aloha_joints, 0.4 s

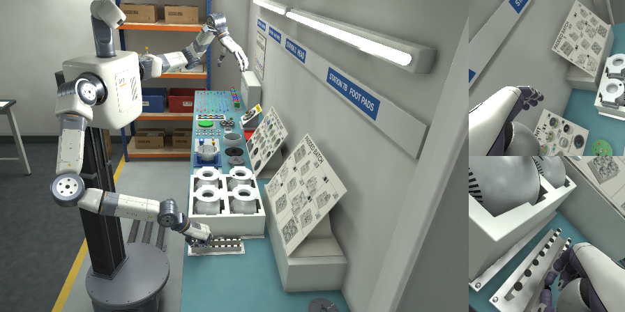R joints 19 46 -44 83 54 -32 -8, 535 -275 31, 5 3 -100, 87 49 6, 0, tips 17 35 106, 19 56 108, 6 43 70, -10 40 63, -21 40 57. L joints 80 72 -38 111 92 -95 15, 470 343 572, 0 0 -100, -93 38 0, 96, tips 15 21 118, 21 -114 119, 4 -115 121, -13 -115 117, -28 -113 96. Torso joints 861. Base. Camera 858 -1173 929, -20 86 -47, 97 24 4
[1.393, 1.255, -0.666, 1.929, 1.607, -1.656, 0.270, 1.00, 0.015, 0.021, 0.118, 0.021, -0.114, 0.119, 0.004, -0.115, 0.121, -0.013, -0.115, 0.117, -0.028, -0.113, 0.096, 0.325, 0.794, -0.762, 1.456, 0.941, -0.553, -0.144, 0.00, 0.017, 0.035, 0.106, 0.019, 0.056, 0.108, 0.006, 0.043, 0.070, -0.010, 0.040, 0.063, -0.021, 0.040, 0.057, 0.861, 0.000, 0.000, 0.000]

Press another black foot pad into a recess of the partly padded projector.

[1.393, 1.256, -0.666, 1.929, 1.608, -1.655, 0.270, 1.00, 0.015, 0.021, 0.118, 0.021, -0.115, 0.118, 0.004, -0.116, 0.120, -0.013, -0.115, 0.117, -0.028, -0.113, 0.096, 0.334, 0.866, -0.719, 1.604, 0.920, -0.657, -0.053, 0.00, 0.017, 0.036, 0.105, 0.018, 0.055, 0.107, 0.006, 0.043, 0.070, -0.010, 0.040, 0.063, -0.021, 0.040, 0.057, 0.861, 0.000, 0.000, 0.000]
